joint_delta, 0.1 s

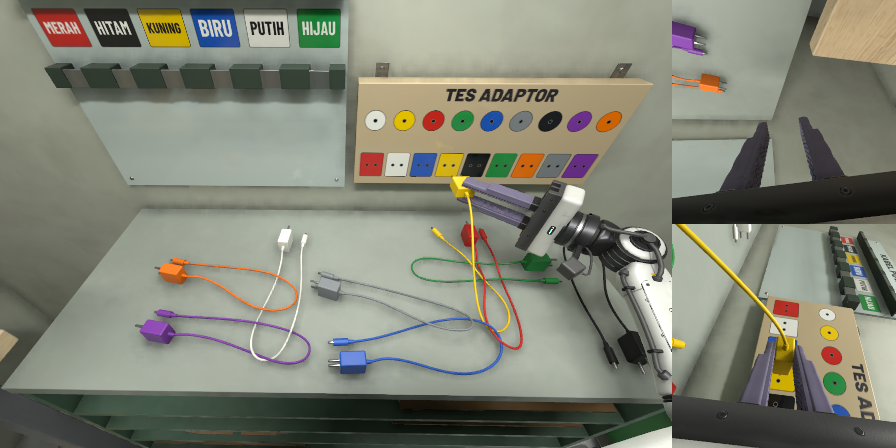R joints -5 34 30 93 -66 61 -163, 521 -399 159, 81 59 0, 0 0 100, 23. L joints 84 90 -73 132 -115 67 -131, 483 370 215, 70 2 -71, -4 100 0, 40. Torso joints 376. Base. Head -16 43. Camera 149 -23 500, 70 -20 -68, -28 -96 0

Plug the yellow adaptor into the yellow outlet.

R545512468461492495499478 L500501500501500500500500 B500500500 E501500
